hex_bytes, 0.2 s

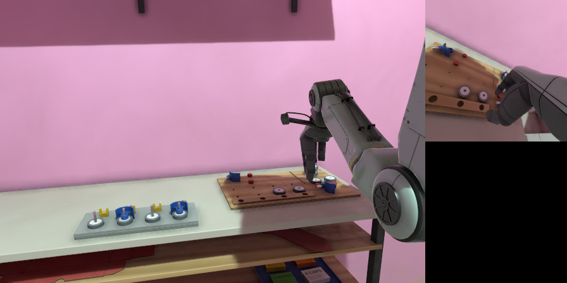R 273 290 800, -1 100 0, 20 1 98, 28, tips 19 24 149, 19 89 150, 8 52 89, -13 48 79. Base. Camera 378, -1 23 97, 100 4 0

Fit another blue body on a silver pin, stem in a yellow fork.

5FD91182980380FA3CC2F800800800800800800800800800800800800800800800
